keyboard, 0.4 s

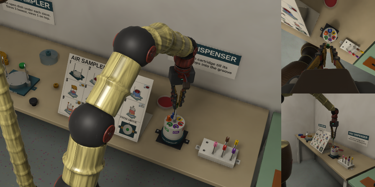R 204 1067 1079, 1 100 0, 99 -1 16, 13. Base. Camera 2105, 3 69 72, 100 -5 0

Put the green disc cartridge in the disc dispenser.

> a10 f29 w6 e4 x10
